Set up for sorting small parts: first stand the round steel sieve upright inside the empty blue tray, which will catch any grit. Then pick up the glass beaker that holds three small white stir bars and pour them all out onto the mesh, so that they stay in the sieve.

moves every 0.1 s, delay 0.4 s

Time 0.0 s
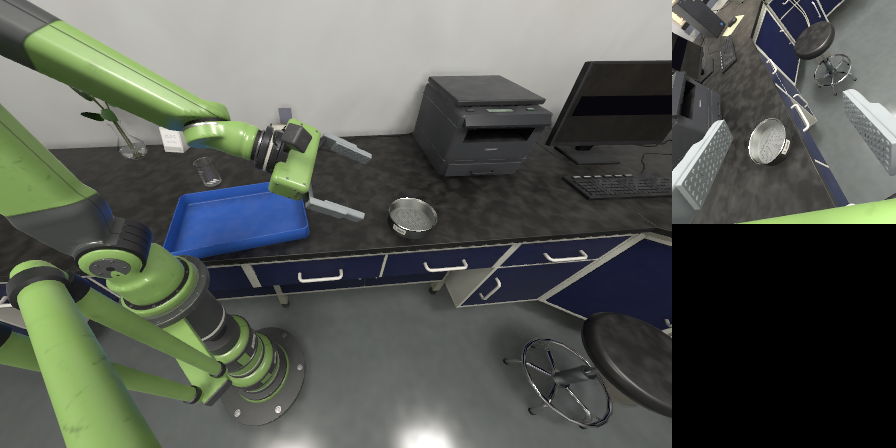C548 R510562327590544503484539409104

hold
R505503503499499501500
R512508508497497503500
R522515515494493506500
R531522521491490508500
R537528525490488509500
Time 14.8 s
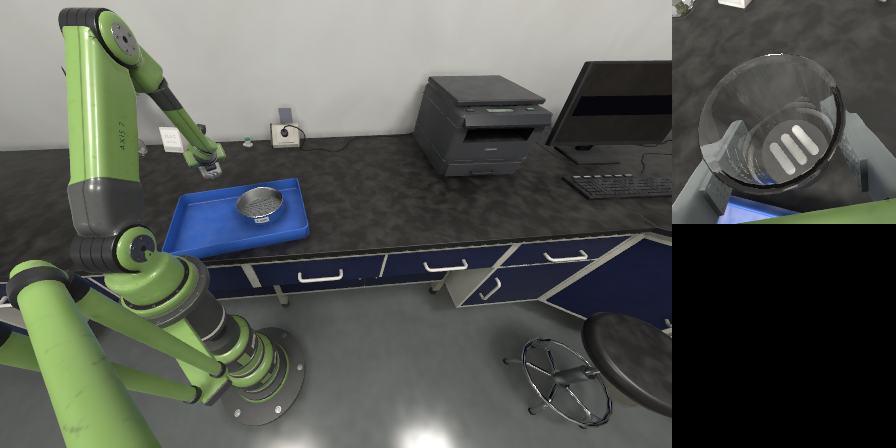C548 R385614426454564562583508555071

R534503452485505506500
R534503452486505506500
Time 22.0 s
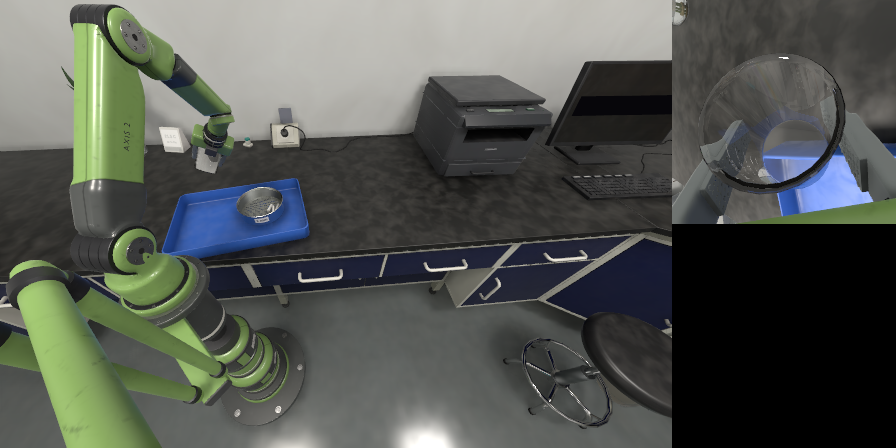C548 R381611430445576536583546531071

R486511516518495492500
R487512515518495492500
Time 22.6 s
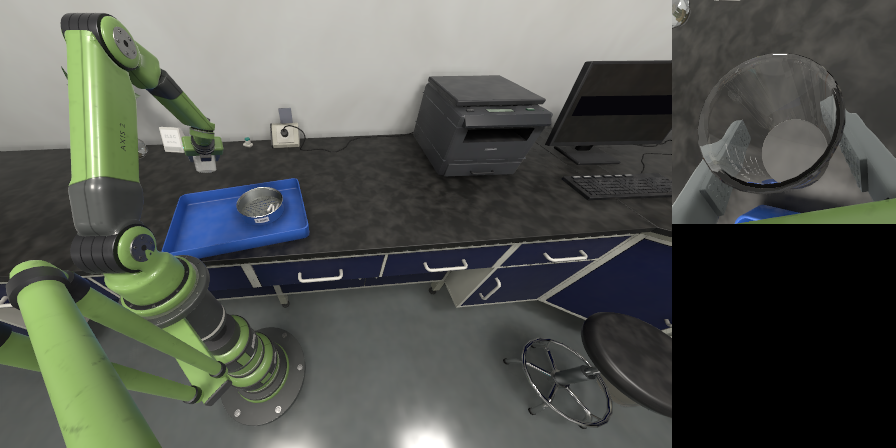C548 R372618441453567557584515551071

R494527506
R497520503501499500500
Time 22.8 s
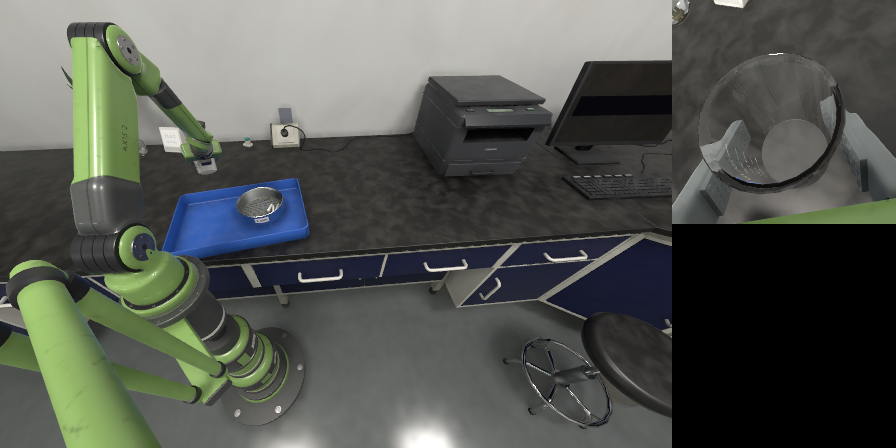C548 R370620443454563563584507554071

R499514501
R500511500
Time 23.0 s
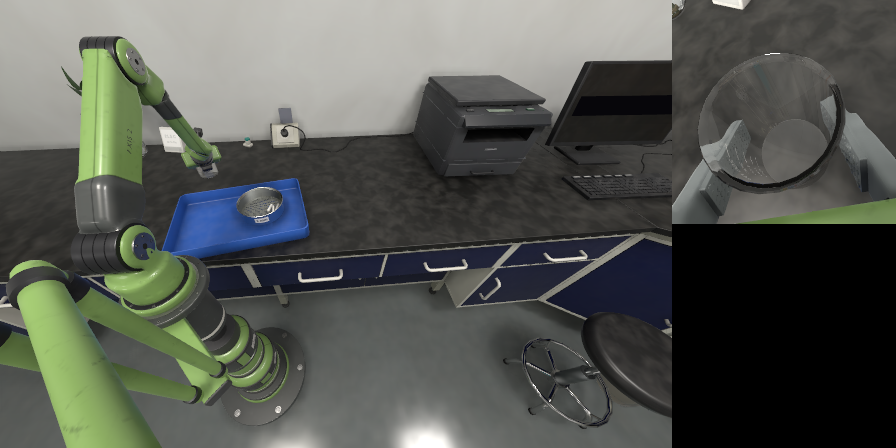C548 R368627445455560566583501556071

R500507500
hold
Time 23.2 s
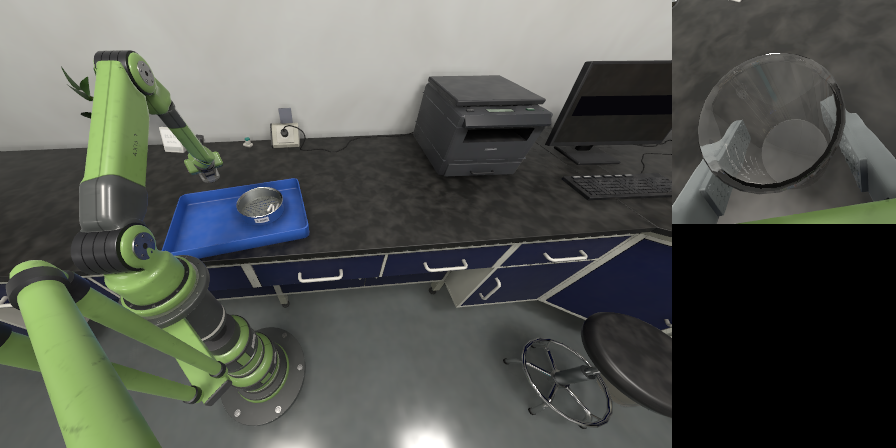C548 R368632446455560566583500556071

hold
hold
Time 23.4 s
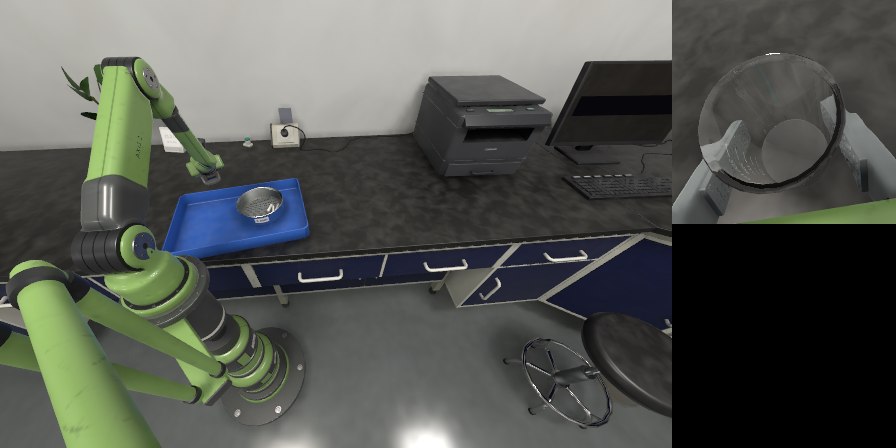C548 R368635446454560566582500557071

R500500500500500500533
hold
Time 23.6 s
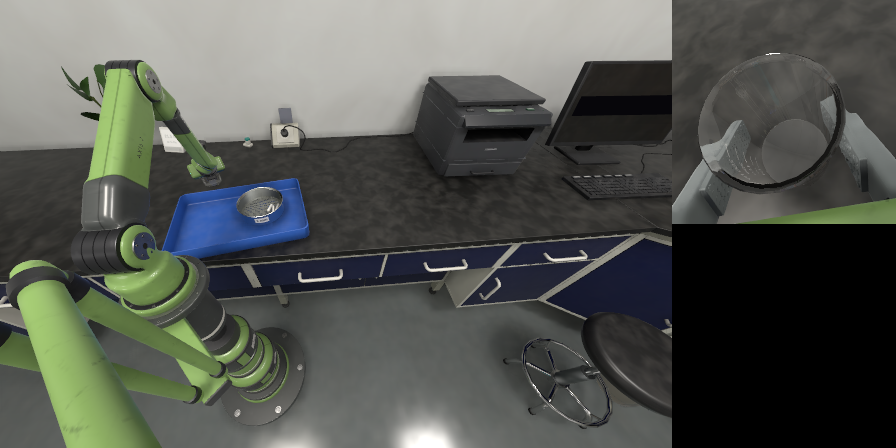C548 R368635446454560566582500557071

hold
hold
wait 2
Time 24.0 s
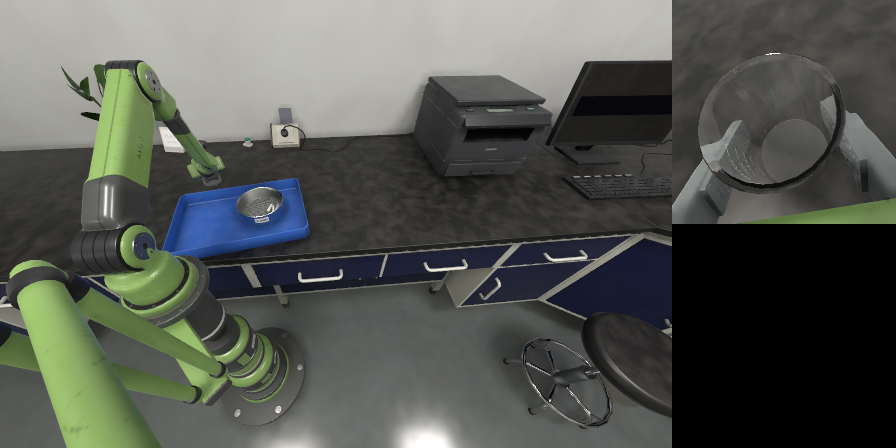C548 R368635446454560566582500557071

hold
hold
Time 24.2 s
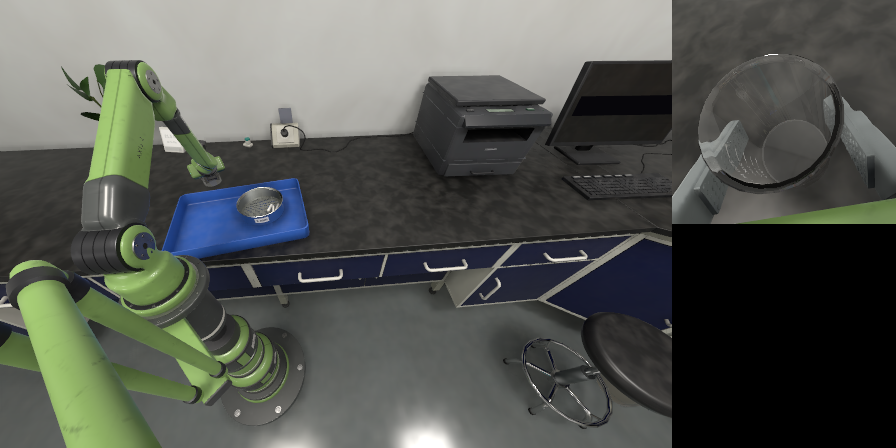C548 R368635446454560566582500557091

R502496497
R505490493
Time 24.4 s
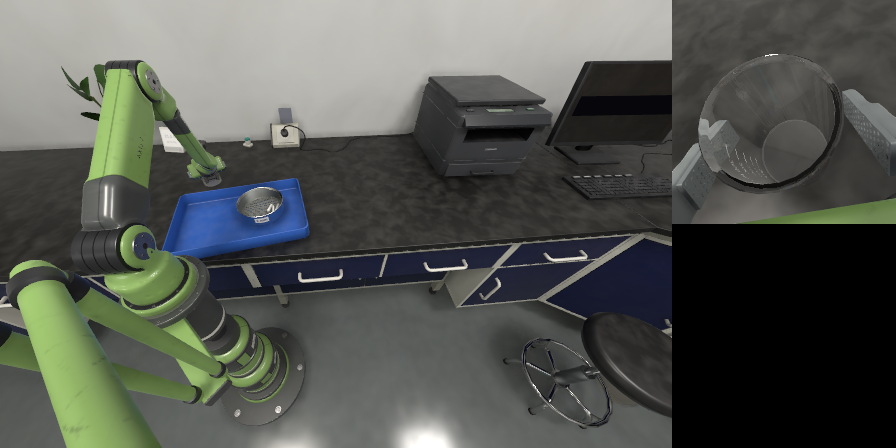C548 R368635446454560566582500557104

R510479486
R516469478
R519462473
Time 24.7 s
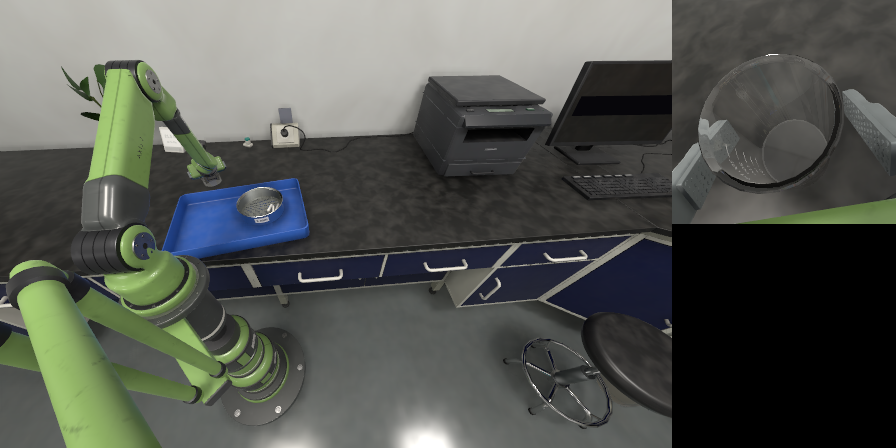C548 R368634445454560566582500557104

R520459471
R518463474
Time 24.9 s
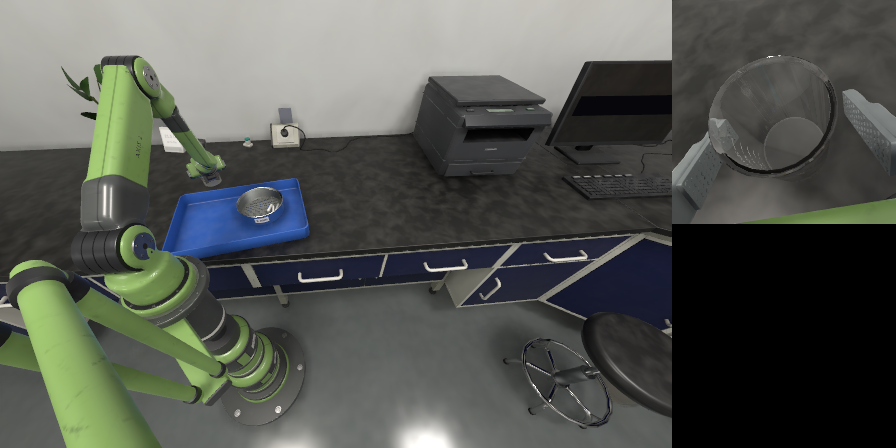C548 R370630443455560566582500557104

R514472481
R508483488
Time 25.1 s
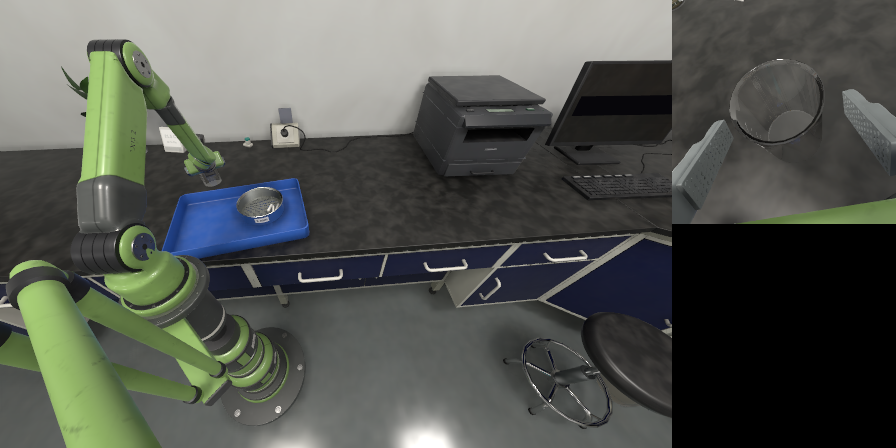C548 R375620435455560566582500557104

R503493495
hold
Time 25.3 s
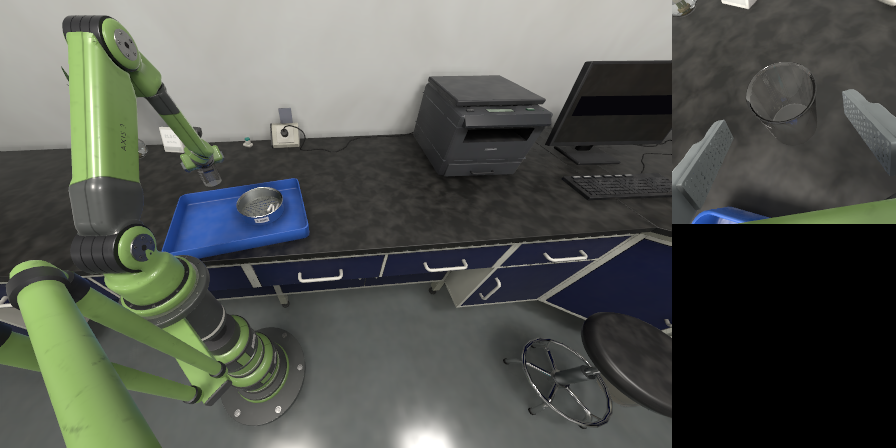C548 R378614431455560566583500556104

hold
R500500500
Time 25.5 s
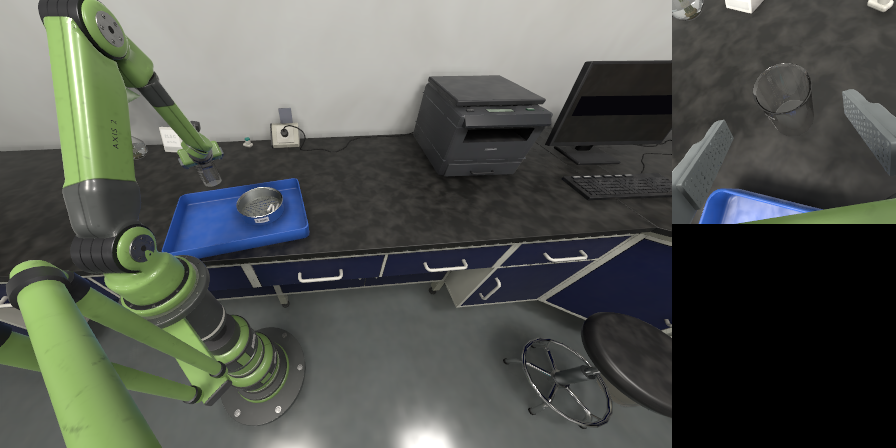C548 R380610428455560566582500557104

hold
hold
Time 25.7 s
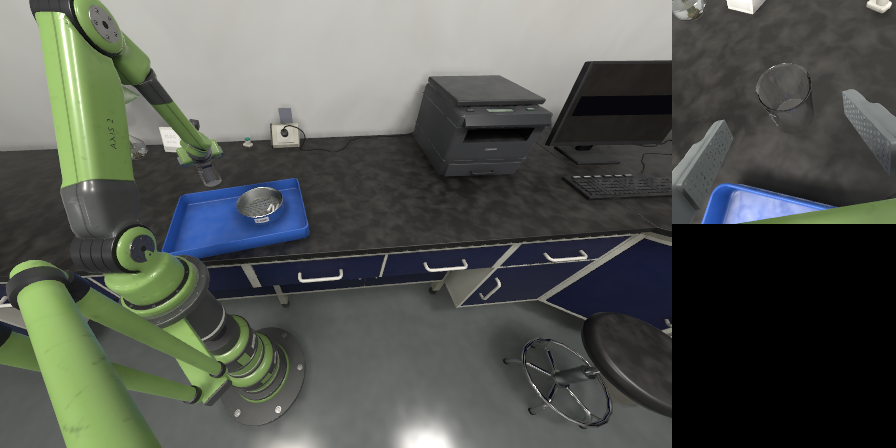C548 R380610428454560566582500557104

hold
hold
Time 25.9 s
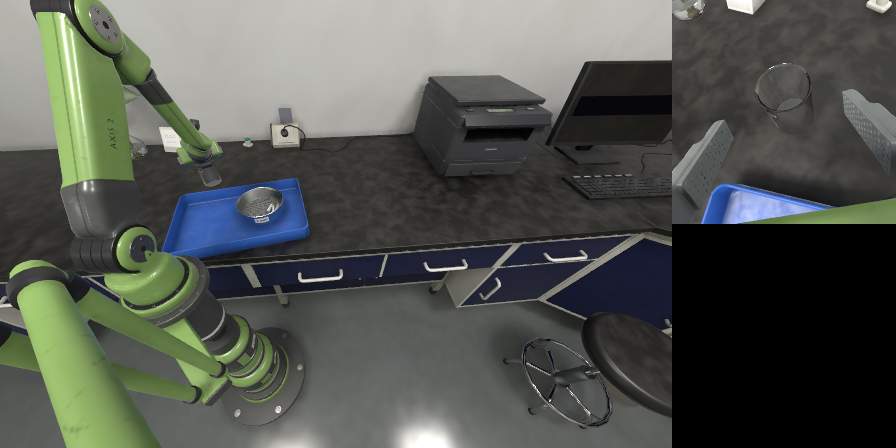C548 R380610428454560566582500557104

hold
hold
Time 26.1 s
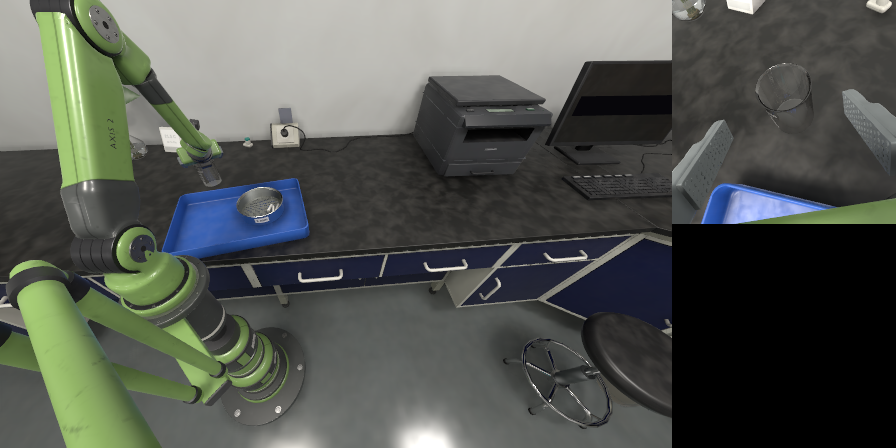C548 R380610428454560566582500557104

hold
hold
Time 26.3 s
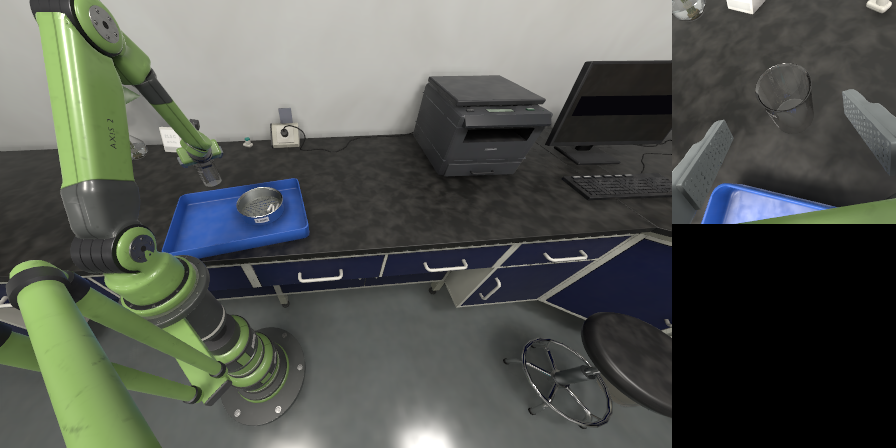C548 R380610428454560566582500557104

done
